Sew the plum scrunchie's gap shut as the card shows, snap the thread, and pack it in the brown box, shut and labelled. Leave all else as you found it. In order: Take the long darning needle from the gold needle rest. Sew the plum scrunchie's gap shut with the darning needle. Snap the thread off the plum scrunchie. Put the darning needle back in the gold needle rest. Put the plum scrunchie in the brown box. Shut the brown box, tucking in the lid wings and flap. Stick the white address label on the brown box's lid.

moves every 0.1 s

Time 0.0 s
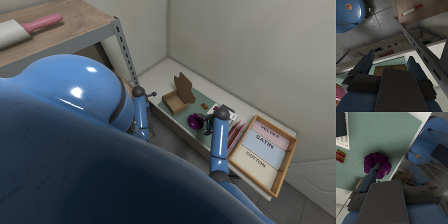C561 R569690321494600508483507402094e558648240 L463691361508599512468491594094e467654278 E538560

hold
R502500498 L502500499 B500501501
R504500495500501500500 L505500499500501500500 B501502503
R507500492 L509500498 B502504507
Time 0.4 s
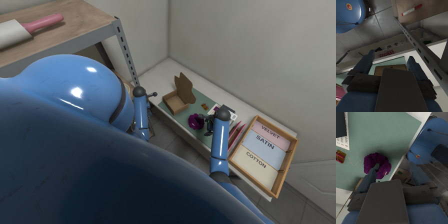C560 R570690320494600508482507402094e558648239 L464691361508599512469491595094e467654278 E538560

R510500490500502500500 L514500497500502500500 B502507510
R513500487500503500500 L517500495500503500500 B502509513
R515499483500503500500 L520500494500503500500 B503510515
R517499479500504500500 L523500493500504500500 B504512518
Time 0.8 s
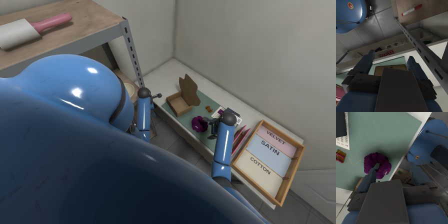C561 R576690313494599508478507403094e560650233 L473691359508599511473491596094e468654275 E538560

R520500477500504500500 L525500492500504499500 B504513520
R521501476499504500500 L527500491500504499500 B504514521
R520500475499504499500 L528500490500504500500 B505514521
R520499475500504499500 L528500489500504500500 B505514522
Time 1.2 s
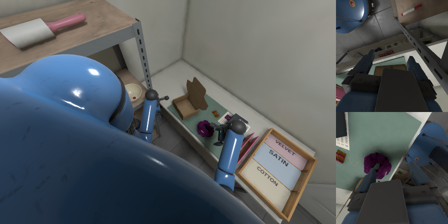C561 R585690302495600508472507404094e560652225 L485691354509599511479491597094e468654272 E538560

R519500474500504500500 L527500489500505500500 B504514522
R518500474500505500500 L526499489500505499500 B504514521
R517500476500504500500 L524499489500504499500 B504513519
R515500478499503500500 L522500490499503500500 B504511518
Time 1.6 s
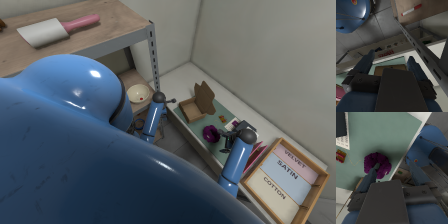C561 R593690292496599509466507406094e560653218 L496691350510599510485491599094e467654270 E538560

R513500481499503500500 L520500491499503500500 B503510516
R511500484500503500500 L517499492500503500500 B503509513
R508500487 L512499493 B502507510
R505500491500501500500 L508500496500501499500 B501504507
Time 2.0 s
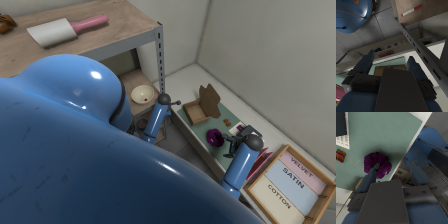C561 R597690285496600509463507407094e558654215 L502691346510599510488491599094e467654270 E538560

R503500495 L504500498 B501502504
hold
L501499499
R500500500
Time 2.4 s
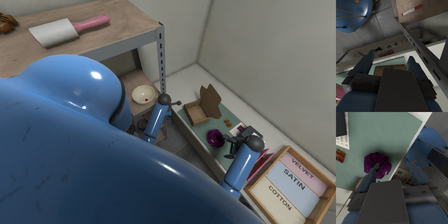C561 R598690284496600509462507408094e558654215 L503691346511599510489491599094e466654270 E538560

hold
hold
hold
E492499
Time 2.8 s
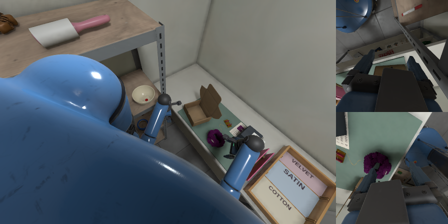C561 R598690285496600509463507407094e558654215 L503691346511599510489492599094e466654270 E538560

E469496
E436493
E404489
E383486
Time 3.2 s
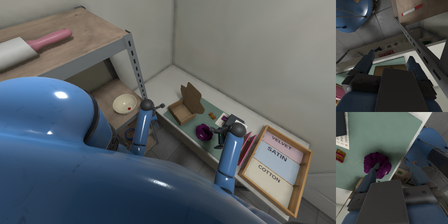C559 R578691309493600507490507401094e560655231 L470692341507599512461492592094e456655258 E522558

E378486
E389487
E416490
E451494
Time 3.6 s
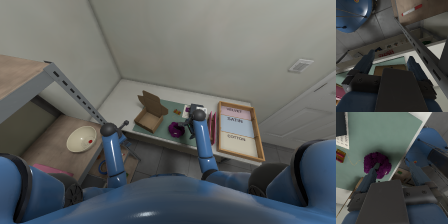C556 R536692334491600504535507407094e553656256 L424693315501599514425492565094e448656234 E496555

hold
hold
hold
hold
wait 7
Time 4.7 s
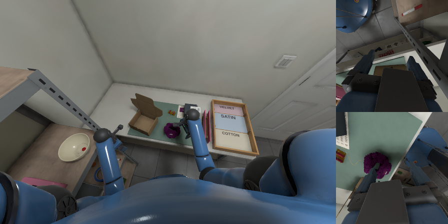C555 R531692335491600503539507408094e552656258 L420693311501599514422492562094e448656231 E493555

R498502509501504502460 L507500501502504500460
R496505520502508504460 L517501503504510499460
R493509534504514507460 L531502506508518499460
R491512546505520510500 L544503508512525500500
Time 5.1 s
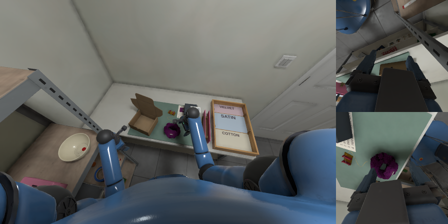C555 R529695344486599508527511404094e551655263 L427693313504598520432488572079e449656228 E493555

R490513552506522512500 L552503510514529501460
R489513554505522513460 L555503510516531502460
R488513554504522514460 L556503510518532503463
R489513554504522515461 L556503510518531504500
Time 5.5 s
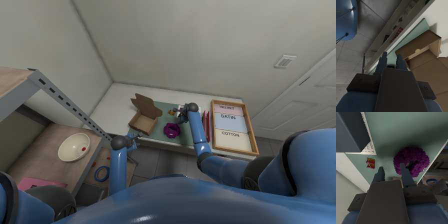C555 R524701367472594521491519402038e550652276 L451695317514591538471466590021e448655216 E493555

R489513553503521516500 L556503510519530505500
R490512551503520515500 L556502510520529507500
R493509539502515512500 L555502510521528509500
R495505525501510509500 L556502510522527510500
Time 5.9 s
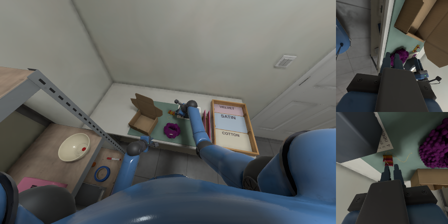C555 R520706388460586533461517410014e550646289 L475696322525580555515441579013e441653212 E493555

R498502512 L556502510523526511500
R500500504501502501500 L555501509524524512500
L553501508523522512500
L549501508521520512500
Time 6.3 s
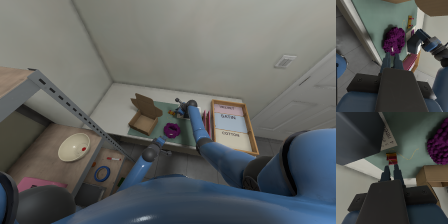C555 R519707391458584536456516412014e550645292 L499697326534564569551426544013e436654218 E493555

L537500506516514509500
L523500503510508506500
L511500502505504503500
hold
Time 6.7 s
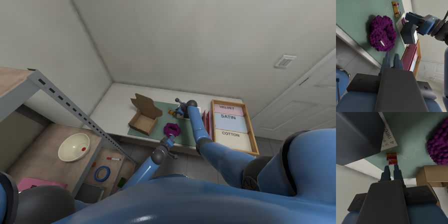C555 R519707391458584536456516412014e550645291 L510697327538555574563426522013e437655223 E493555

hold
R495502502
R491506506
R484512512
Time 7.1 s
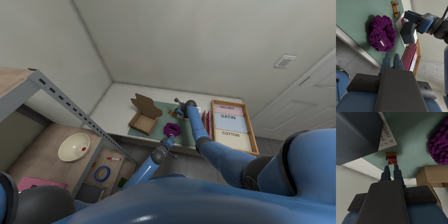C555 R517708392458584536456516412014e549644293 L510697328539555574563426522013e437655223 E493555

R479516517
R480516516
R485515512
R492512506
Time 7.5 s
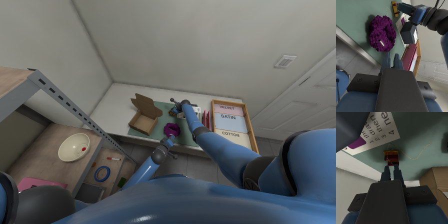C555 R509715399458584536456516412014e545636304 L510697328539555574563426522013e438655223 E493555

R497509502
R500506500
R500503500
R500502500
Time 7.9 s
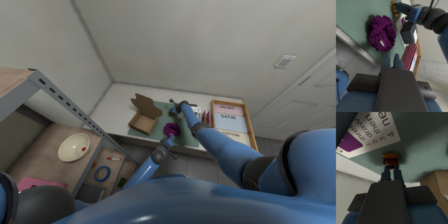C555 R508718399458584536456516412014e544632308 L510697328539555574563426522013e437655223 E493555

hold
hold
R500500500500500500486
hold
hold
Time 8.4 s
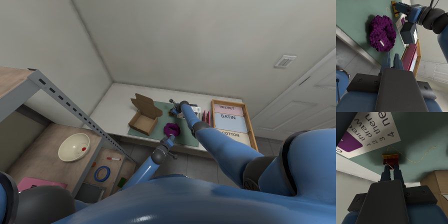C555 R508718399458584536456516412011e544632308 L510697328539555574563426522013e437655223 E493555

hold
hold
hold
hold
hold
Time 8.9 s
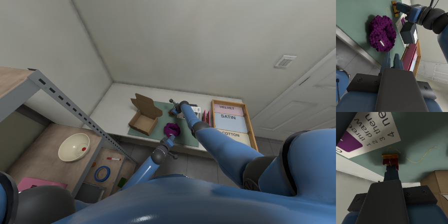C555 R508719399458584536456516412000e544632308 L510697328539555574563426522013e437655223 E493555

R500496500
R500492500
R500486498499501501500
R499481493498502504500
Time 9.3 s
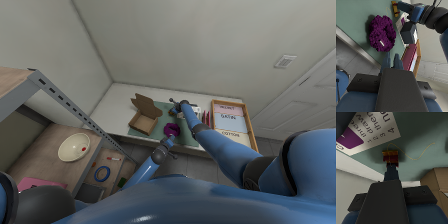C555 R508715399458584535455515412000e545635305 L510697328539555574563426522013e437655223 E493555

R499481480495509515500
R498485465490516526500
R497487455485519532500
R497487452482518535500
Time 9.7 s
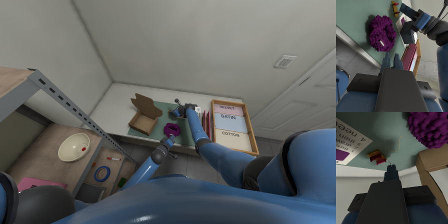C555 R507708386440572535438485423000e550647288 L510697328539555574563426522013e437655223 E493555

R497488451479516536500
R497488452477515536500
R497488452475512535500
R498487451473509535500
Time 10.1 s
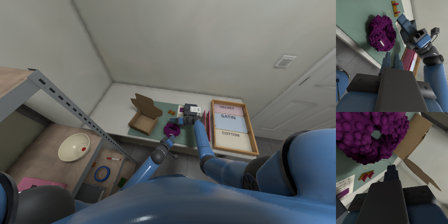C555 R506703365416545531446431452000e554654270 L510697328539555574563426522013e437655223 E493555

R499487450471506534500
R500487452471503532500
R501489458476500526500
R501492467483499519500
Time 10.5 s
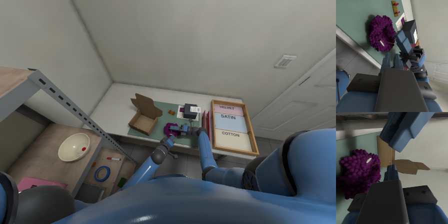C555 R506697344404514524483402489000e555656258 L510697328539555574563426522013e437655223 E493555

R501496477491499510500
R502499485
R501500491500500501500
R500501495
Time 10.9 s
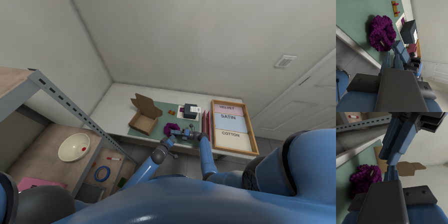C555 R507696337403507523492400497000e555656252 L510697328539555574563426522013e437655223 E493555

hold
L500500500501500500487
hold
hold
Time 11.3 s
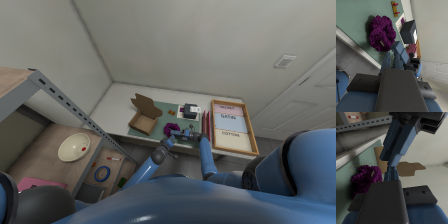C555 R507696336403507523492400497000e555656252 L510697328539555574563426522007e437655223 E493555

hold
hold
R501499500
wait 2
R500499500500500500514
hold
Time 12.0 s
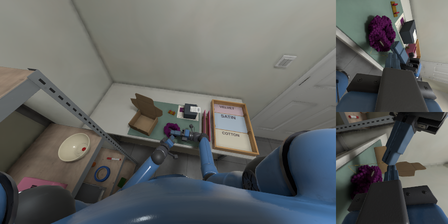C555 R507696336403507523492400497000e554656252 L510697328539554575563425521000e437655223 E493555

L499500499499500500500
hold
hold
hold
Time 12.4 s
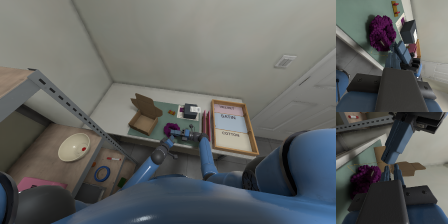C555 R507696336403507523492400497014e555656252 L510697328539555574563426522000e437655222 E493555

R502500500
R505500502
R506500503504499497500 L500506499503504506500
R506500504511497492500 L498518496508510516500
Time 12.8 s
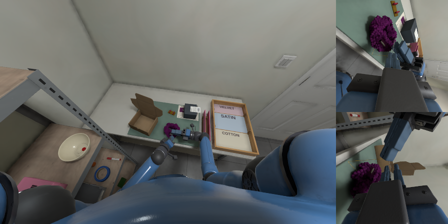C555 R509696337403510522488401492014e555656253 L510699327538555574569430516000e437655223 E493555

R504502505521493485500 L496529493512515525500
R501503504530490479500 L495536491515518531500
R500504503534487477500 L496537491515519531500
R500505503535484477500 L496532492513517528500
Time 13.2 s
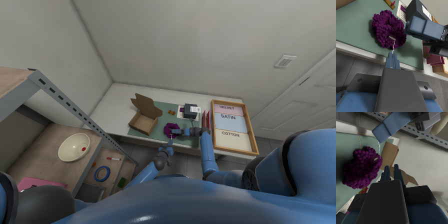C555 R510698339406531515466423446014e555656254 L508715324534555577593467483000e437655223 E493555

R499504504535481478500 L497522494509512520500
R499504504534478478500 L499510497504505509500
R500503503532475479500
R501503503531473480500
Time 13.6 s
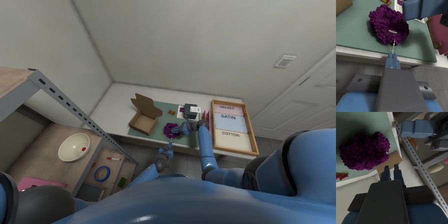C555 R510700340417555506475472407014e555656258 L508719323532554577595480474000e437655224 E493555

R501504503530471482500 L500500500499500500500
R501503503528469483500
R501503503526467483500
R501503504525465484500
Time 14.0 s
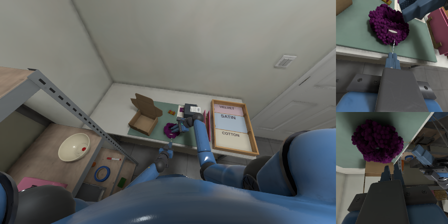C555 R510701342433575496521515403014e553655263 L508719323532555577595480474000e437655225 E493555

R502503503522463486500
R502502503520461487500
R502502503518460488500
R502502503516459488500
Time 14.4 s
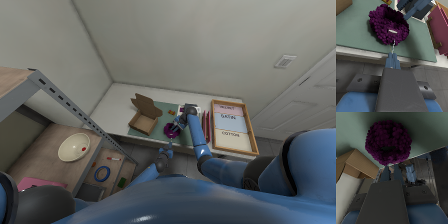C555 R511703343455588487575530440014e551653271 L508719323532555577595480474000e437655224 E493555

R502501504513460489500
R502500503509464491500
R502500502506472494500
R501501501504481496500
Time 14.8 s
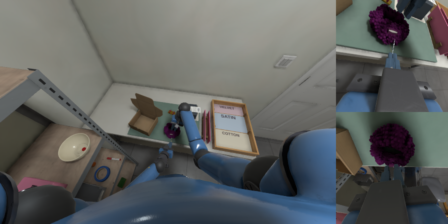C555 R512703345474595481596524487014e547651278 L508719323532555577595480474000e437655224 E493555

R501500501502489498500
hold
hold
hold
L500499501
